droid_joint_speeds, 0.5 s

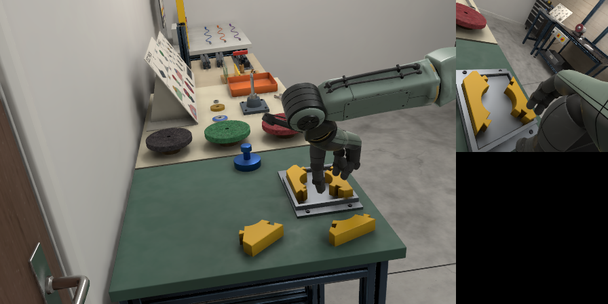R joints -20 28 57 -30 -112 136, 570 56 83, 4 -8 -100, -49 -87 5, 55, tips 19 19 149, 30 93 150, 8 93 150, -13 49 79. Torso joints 840. Base. Camera 486 926 582, 32 -85 -43, -95 -30 -10

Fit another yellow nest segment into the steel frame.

[-0.37, -0.50, 0.75, -0.30, 0.33, -0.92, 0.52, 0.000, 0.000, 0.000, 0.000, 0.000, 0.000, 0.000, 0.000, 0.000, 0.000, 0.000, 0.000, 0.000, 0.000, 0.000, 0.000]
